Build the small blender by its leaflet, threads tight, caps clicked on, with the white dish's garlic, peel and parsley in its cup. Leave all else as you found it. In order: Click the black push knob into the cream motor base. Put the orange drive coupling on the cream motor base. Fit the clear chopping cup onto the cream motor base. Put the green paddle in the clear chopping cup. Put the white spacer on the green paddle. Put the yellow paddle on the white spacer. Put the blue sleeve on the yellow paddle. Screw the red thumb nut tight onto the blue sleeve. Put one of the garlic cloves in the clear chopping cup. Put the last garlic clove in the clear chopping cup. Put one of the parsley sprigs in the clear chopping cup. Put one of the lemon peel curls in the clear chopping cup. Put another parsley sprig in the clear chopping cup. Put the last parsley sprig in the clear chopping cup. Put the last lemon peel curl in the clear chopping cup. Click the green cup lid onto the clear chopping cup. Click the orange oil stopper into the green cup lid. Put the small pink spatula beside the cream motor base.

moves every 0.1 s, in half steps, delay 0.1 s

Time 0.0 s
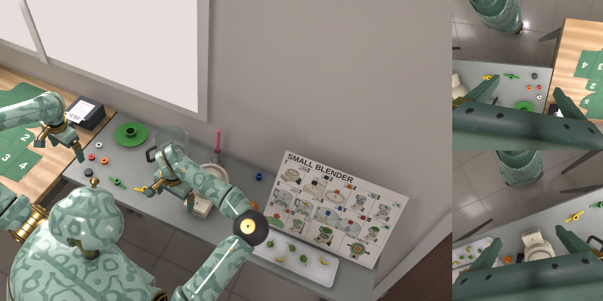C551 R472776416500600499415501553110e527724368 L381766455500600501416500553110e322711413

hold
L500498500
L495496503501500498500
L487494512502500494500
R498498499 L476494522502502491500
L467492530502502488500
L459492536504504485500
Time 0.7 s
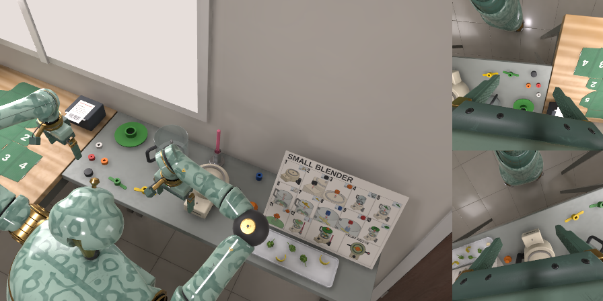C551 R472776416500600499415500553110e527724368 L378765459504600502416503554110e319714413

L452496541504506483500
L448504545504508483500
L446512548504510483500
L447522552504514483500e473576514
L453530555503520481500e481584526
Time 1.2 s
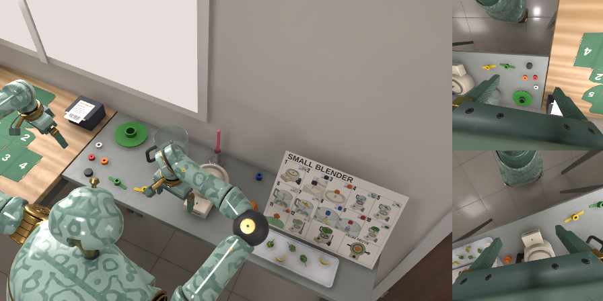C551 R472776416500600499415500553110e527724368 L363767471522597504422515561110e308733413

L462540557503524484500e492586538
L474548559503528487500e502582544
L490550558505534491500e514576551
L505550559507540495500e528564563
L520544559507542498500
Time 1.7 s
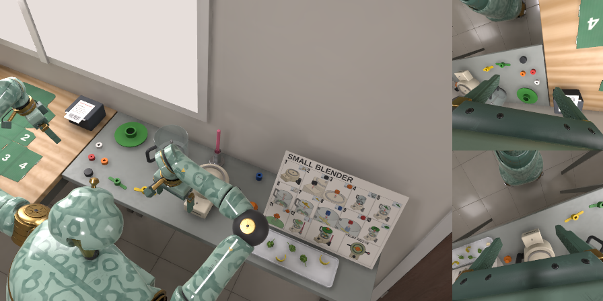C551 R472776416500600499415500553110e527724368 L357778484534594499441522578110e308750422

L532536558509544502500e548538567
L539524556510546506500e557526569
L540510555514548512500e561506565
L542498549513548516500e561484557
L542486543513546519500e561472549
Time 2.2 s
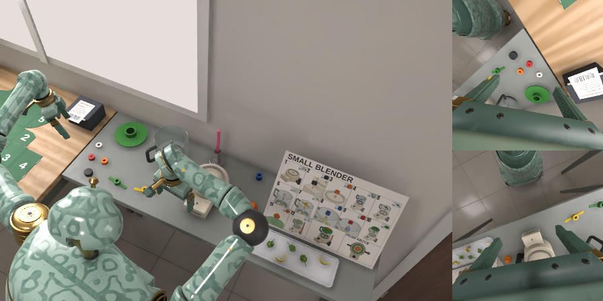C551 R472776416500600499415501553110e527724368 L367785500526596493481513597110e325757442

L539476538513544519500e559464542
R500498497 L531468532514540520500e555462537
L521464528513534519500e548460527
L515462523511528518500e540464518
Re501498498 L509464518510522516500e532466512
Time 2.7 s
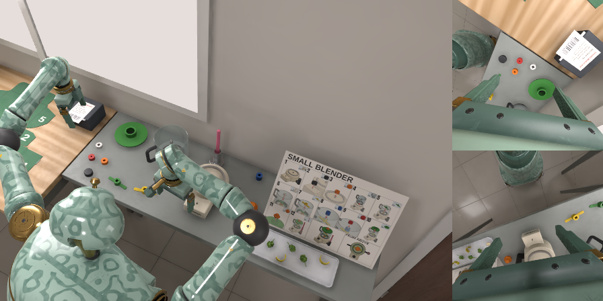C551 R472776416500600499415501553110e527725368 L374778508509599496512503599110e336750450

L505470512508516515500e525474508
Re501500498 L504480508505510510500e516480503
L500490506
hold
L498496499
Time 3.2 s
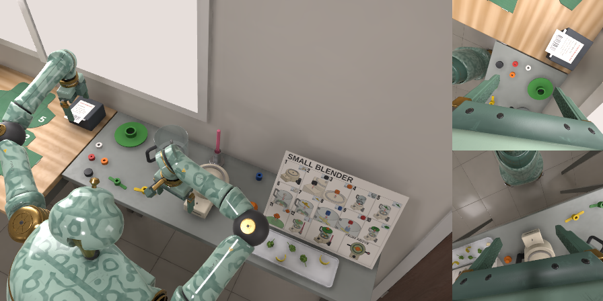C551 R473776416500600499415500553110e527724368 L375773511500600499522501598110e342743452

hold
L500498497502500501500
hold
B503499502
B507498506
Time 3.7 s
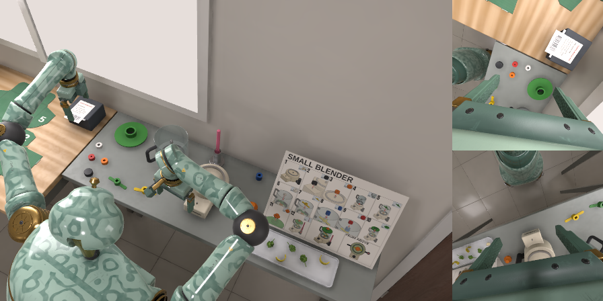C551 R472776416500600499415501553110e527724369 L375772511500600500522500598110e342743452

B512497510
B515496512
B518496514
B521495516
B523495518
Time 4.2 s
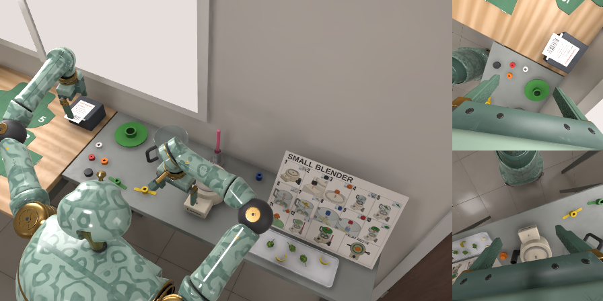C551 R474776423500600499413500550110e530724377 L373772514500600500518500598110e342743454

B523494519
B523494519
B522494518
B521495516
B518496514
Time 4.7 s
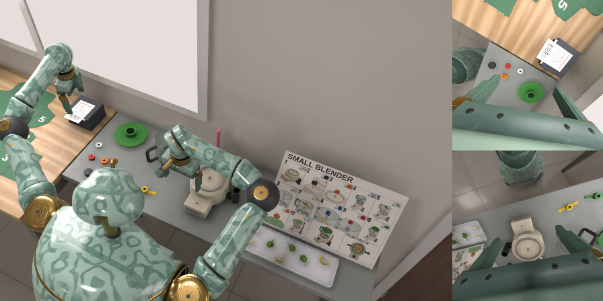C551 R477776436500600499410500544110e535724393 L370772520500600500511500599110e343743457

B515497512
B511497509
B507498506
hold
hold
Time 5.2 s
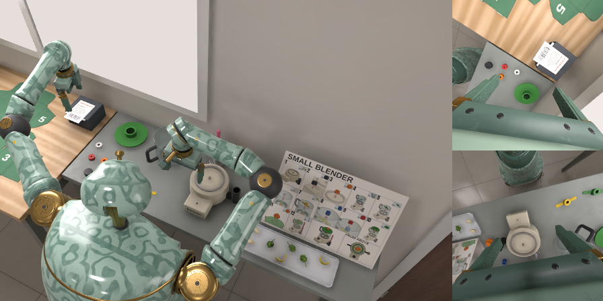C551 R478776442500600499409500541110e538724402 L368772523500600500508500600110e343743459

hold
hold
hold
R511500496500504500500 L501504493500494500500
R526502491500510500490 L503512484500484500490
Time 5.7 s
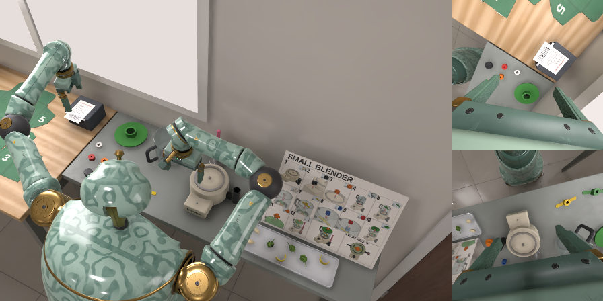C551 R478776442500600499409501542110e539724402 L368773522500600500507500600110e343743459

R548504483500516500500 L506524471500472500500
R570506476500522500492 L509536458500462500491
R594506470500526500500 L514554441498452499500
R611508466500528500492 L517568428498444499491
R620508463500528500500 L517576418498442499500
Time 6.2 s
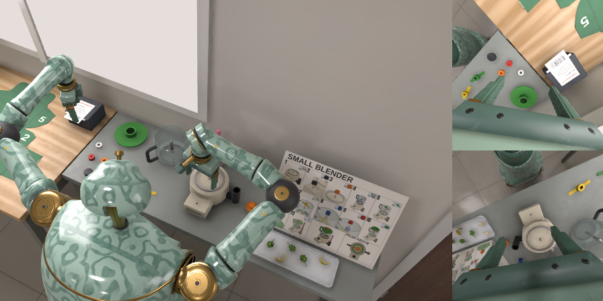C551 R495777437500600500418500557083e549726394 L370782513499600500476500597082e335747454

R623510463500530497492 L519580416498444499492
R625510462500530497500 L519584416498444499500
R625510462498530499491 L519584419498446499492
R625508462500530500500 L519584419497448497500
R623508463500530500492 L517582425497450497490
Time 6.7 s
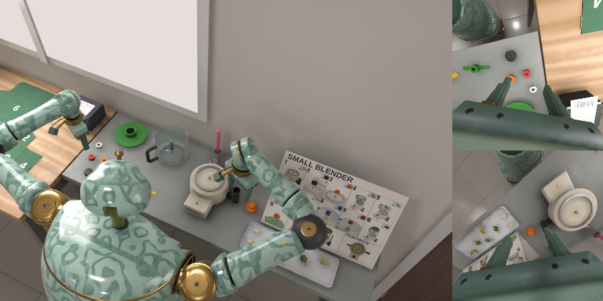C551 R527780428499600500435500576067e566732370 L375803492499600501432499574066e324755443

R615508467500530497500 L515574436498454499500
R602508469500530497493 L510562451498460499500
R585506475498528499500 L507548467498468499500
R567504480498524499496 L504534480498476499500
R543502487500520497500 L502524491
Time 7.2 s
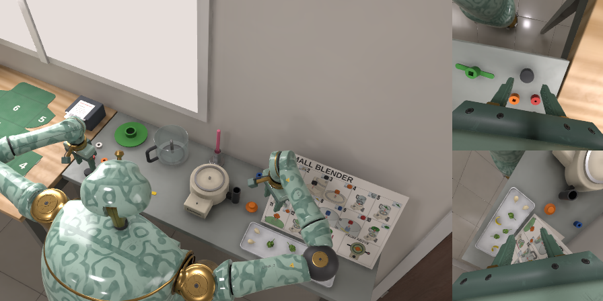C551 R554782421499600500459500591048e572738351 L379821479500600500410500543056e320760437

R522502493500514497500 L500518497
R510500498498508499500 L500510500501500498500
R503498500 L499504502
hold
hold
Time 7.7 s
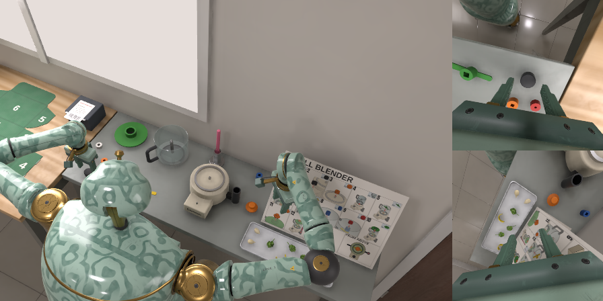C551 R558782420500600500465500594048e572739350 L379823478500600500409500542056e320760437

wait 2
L500506497
L498512496
L497518495499500502500
L498520496
L500518497
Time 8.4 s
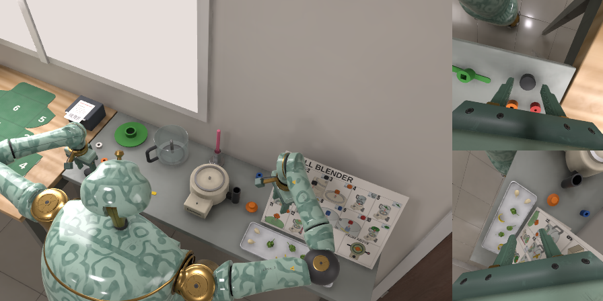C551 R557782420500600500465500594048e572739350 L378826478500600500409500542056e320760436

L500512500500500500460
L500504500500500500460
L500500500501500498460
L500498497501500498490
L498498499500500500490
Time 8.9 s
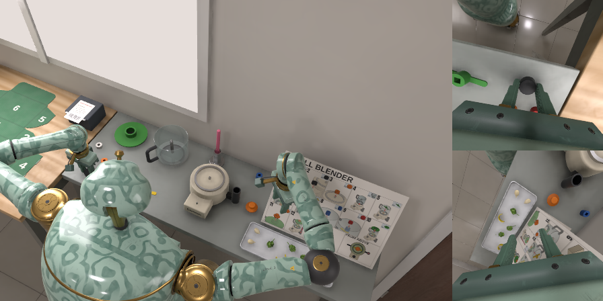C551 R558782420500600500465500594048e572739350 L378829478500600500409500542032e320761437

L500488500500500500490
L504476498
L521466491
L541462482
L570462473499498502500
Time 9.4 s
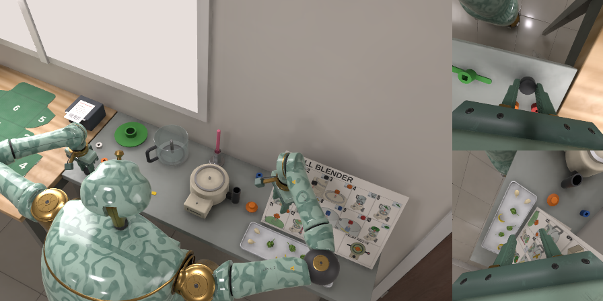C551 R557782420500600500465500594048e572739350 L381823477500600500409500542032e321760439

L594466464e551476567
L610470460
L614472458500498500500
L617476455
L618478456
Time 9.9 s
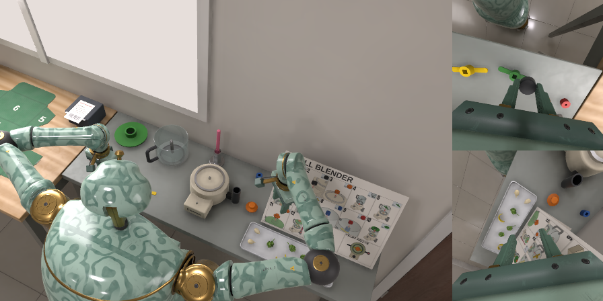C551 R557782420500600499465501594048e572739350 L407815468499600500408499540032e339752458

L620478458
L621478456498498499500
L621480456
L621480456
L621480456500498497500
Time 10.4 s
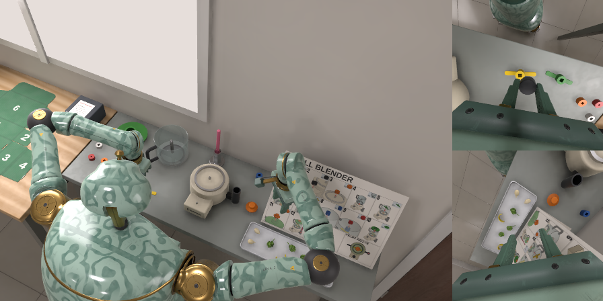C551 R558782420500600499465501594048e572738350 L436810459499600500408499539032e365745470

L621480456
L623480457498498499500
L621480456498498499500
L613480460500498497500
L602482463500498497500
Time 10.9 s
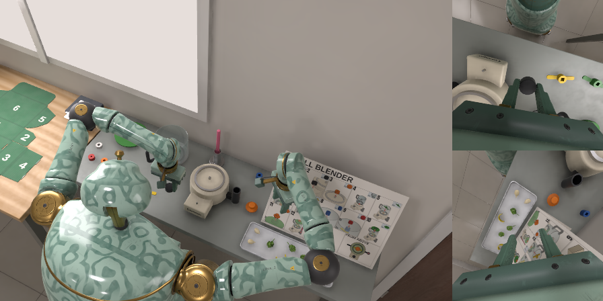C551 R558782420500600499465501594048e572738350 L467806448498600500407499538032e400738470

L584484472500498497500
L566488478500498497500e559504477
L547492485
L529494491
hold
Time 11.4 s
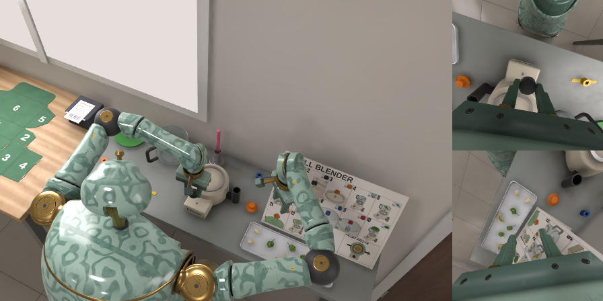C551 R558782420500600500465500594048e572738350 L487802441499600500407499536032e419736464

L504498498
hold
hold
hold
L498508499
L500518500
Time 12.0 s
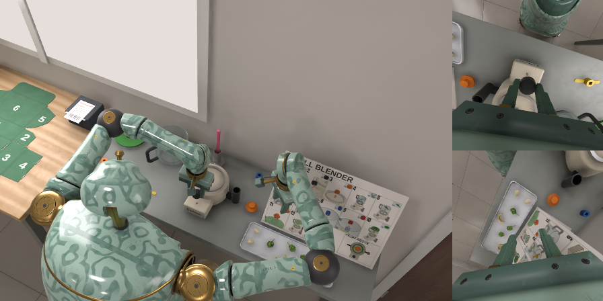C551 R558782420500600500465500594048e572738350 L489802441500600500407500536032e421736463

L501534498497498500500
L503542497
L503540497
L501534498
L498524499
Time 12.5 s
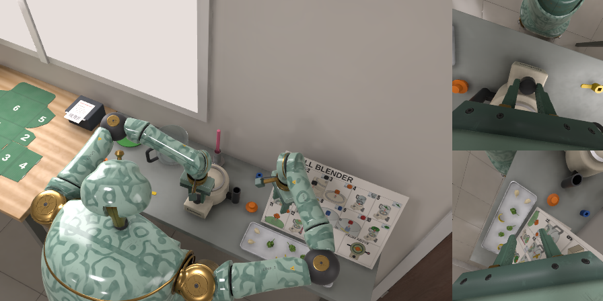C551 R558782420500600499465500594048e572738350 L489811440499600498406500535032e422742464

L498516499
L500512500
L500512500
hold
hold
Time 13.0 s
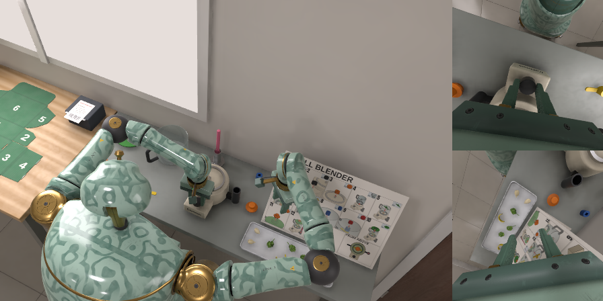C551 R558782420500600500465500594048e572738350 L489816440499600498406500535032e422745464

hold
L500498500500500500512
hold
hold
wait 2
L498492499
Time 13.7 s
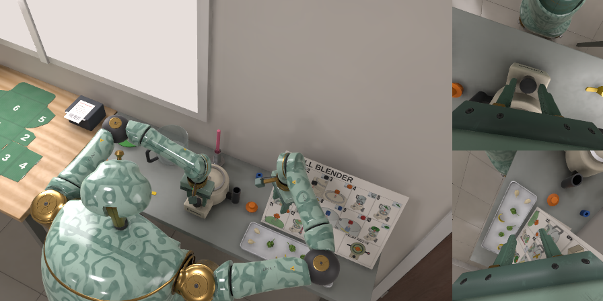C551 R558782420500600500465500594048e572738350 L489816440499600498406500535044e423745465

L498486499
L498484499
L500486497
L500490500
L500494500
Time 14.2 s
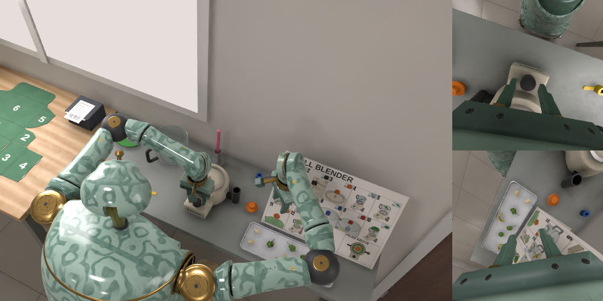C551 R558782420500600500465500594048e572738350 L489813440499600498406500535044e422743464

hold
L498500499500500500460
L498500499500500500460
L498500499500500500461
L500498500
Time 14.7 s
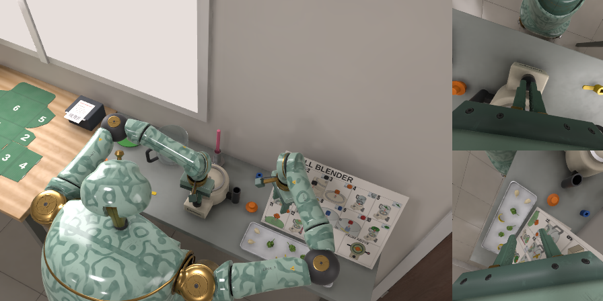C551 R558782420500600500465500594048e572738350 L489812440499600498406500535000e422743464

L500500500
L500506500
L498516499
L498518499
L498520499
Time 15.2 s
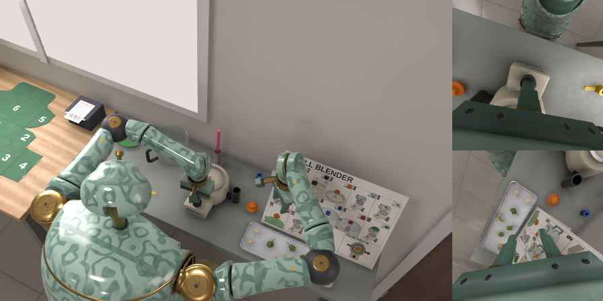C551 R558782420500600500465500594048e572738350 L489814441500600498406500535000e422744464

L498524499
L498528499
hold
hold
L498518499
L498510499
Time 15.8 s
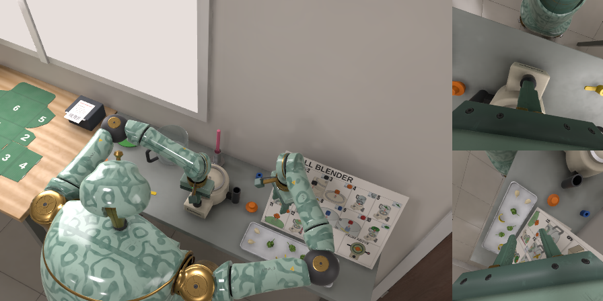C551 R557782420500600500465500594048e572738350 L490814441500600499406500535000e422744464

L498502499
L498496499
L498494499
hold
hold
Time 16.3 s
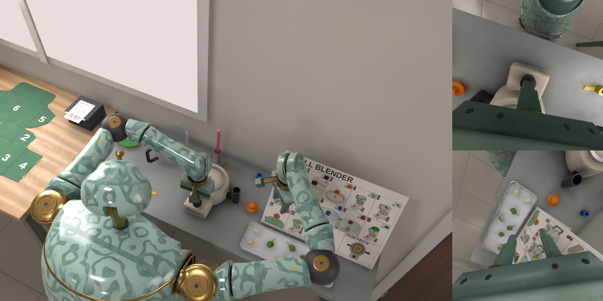C551 R558782420500600500465500594048e572738350 L489813440499600498406500535000e422743464

hold
L498488499500498500500
L494476500500494500512
L482468509500478500500
L462468520502462501522
L432474537502456501500e433468520
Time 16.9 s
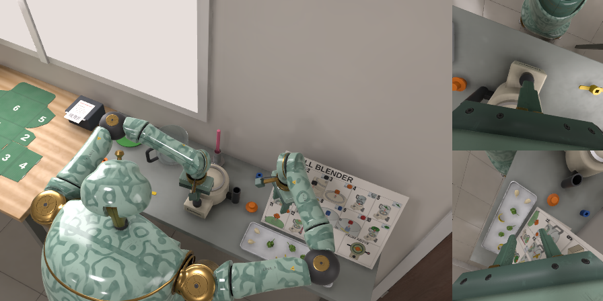C551 R558782420500600500465500594048e572738350 L488809441500600498404500529000e420740464

L409486549500456500528
L393498558500462500500
L387506562502470501505
L384512562502476501500
L384518562502478501504
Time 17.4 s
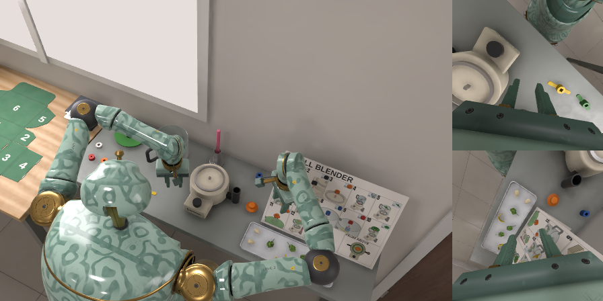C551 R558782420500600500465500594048e572739350 L462807455500600499400500492033e390734471

L384520562500480500500
L384520562500484500500
L386520563502486501500
L386522563500486503506
L386524563500486503500
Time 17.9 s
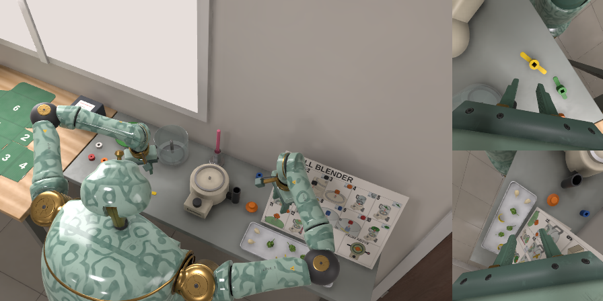C551 R557782420500600500465500594048e572739350 L435811469501600500403501477037e364739468

L386526563502488501500
L386526563502488501500
L391526560502488501507
L404524555502490501500
L416522547502490501500
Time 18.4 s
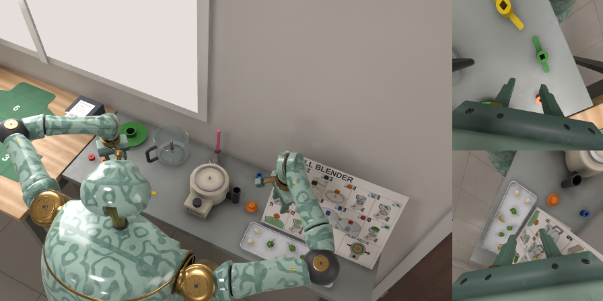C551 R557782420500600500465500594048e572739350 L406818484501600500406501466050e339749458

L436520535502492501500
L455518525502492501500
L478518513
L493516505
L500510500
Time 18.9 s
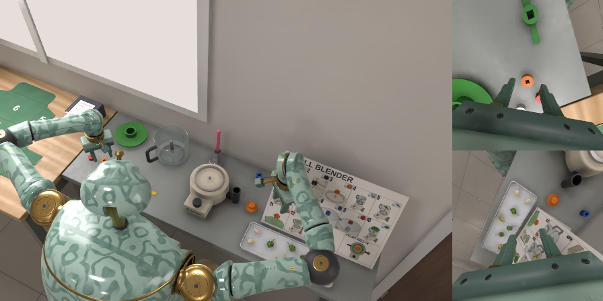C551 R557782420500600500465500594048e572739350 L391823492500600500409500459050e332754452

L498504499
hold
hold
L500500500
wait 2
L501508498
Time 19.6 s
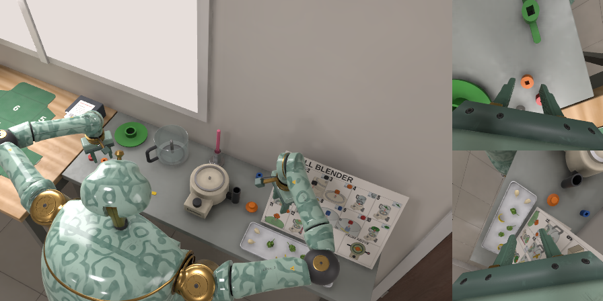C551 R558782420500600500465500594048e572739350 L391825492500600501409500459050e332754452

L503518497497500500500
L501520498
L501516498500500500460
L500508500500500500460
L500502500500500500460
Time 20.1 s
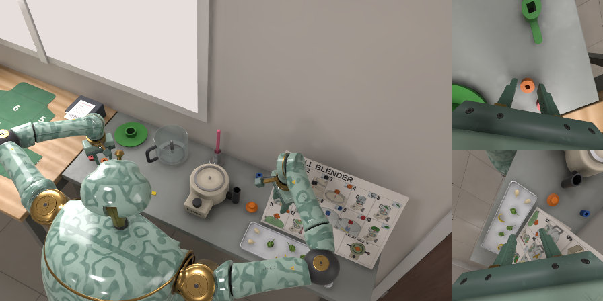C551 R558782420500600499465500594048e572739350 L391829492500600500409499459028e333755453

L500500500500500500490
L500498500500500500490
L501488498500500500490
L504476495
L520464486500498500500
L540456474500496500500
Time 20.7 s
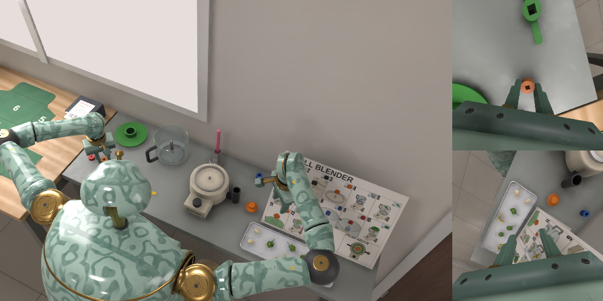C551 R557782420500600499465500594048e572739350 L392826492500600499409499459026e333754453

L567448465500496500500
L584444456500496500500
L598444452500496500500
L604448455500496500500
L610452457498496499500
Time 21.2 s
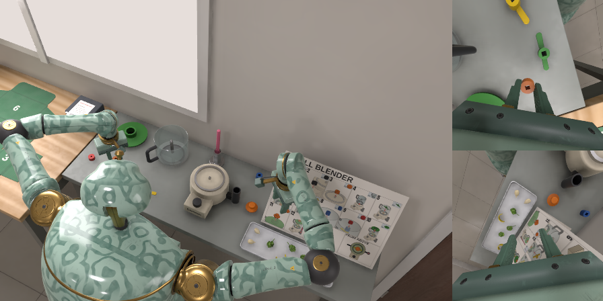C551 R557782420500600499465501594048e572739350 L410813484500600500410500456026e342747459

L613456460498494499500
L615462461
L618466464500496500500
L618470466500494500500
L620474470498494499500
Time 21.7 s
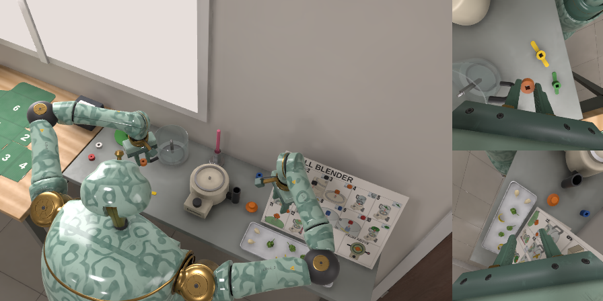C551 R557782420500600499465501594048e572738350 L440803474499600500412499452026e369735468

L623476473500494497500
L624480474500494497500
L624484477501494498500
L623488482501494498500
L616490483500494497500
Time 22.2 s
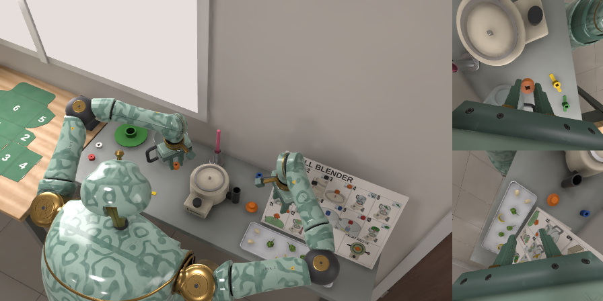C551 R558782420500600499465501594048e572738350 L475797467499600499415499447026e407729466

L607492486500494497500
L587494490501494498500
L569496493501494498500
L545496496501494498500
L527498499
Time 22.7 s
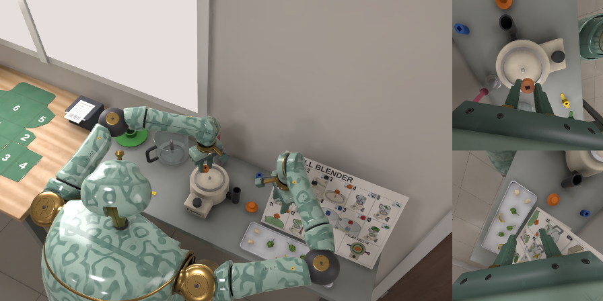C551 R558782420500600500465500594048e572739350 L498795463499600499418499442026e427732457

L512498502501498498500
hold
hold
hold
hold
hold
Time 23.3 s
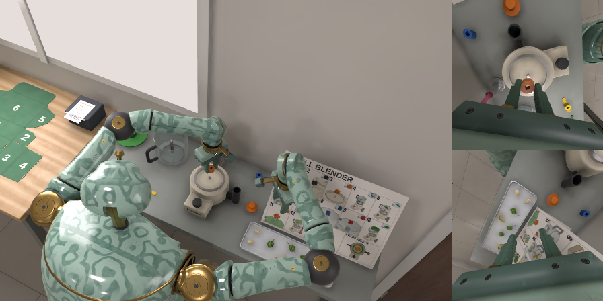C551 R558782420500600500465500594048e572739350 L500795464500600500419500441026e429732457

hold
L498498499
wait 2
L497508500
L496522499
L496538499
L496546499500500497500
L496542499
